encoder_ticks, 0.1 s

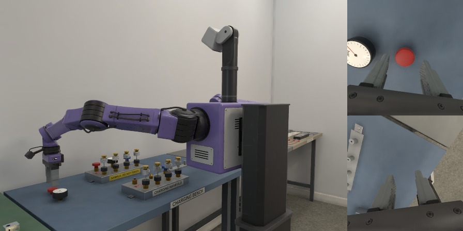R joints 135 87 58 127 57 124 44, 378 -344 181, 0 0 -100, -73 -68 0, 38. L joints 106 53 49 56 -39 -87 -70, 579 515 53, 0 -1 -100, 100 -1 0, 58. Torso joints 749. Base. Camera -563 855 405, 74 -67 -6, -67 -74 0
3588,3043,2708,3498,2694,3454,2553,38,3254,2656,2604,2686,1599,1063,1250,58,749,0,0,2048

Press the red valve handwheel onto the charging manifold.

3588,3043,2708,3498,2694,3454,2553,38,3250,2652,2602,2682,1596,1070,1251,58,749,0,0,2048
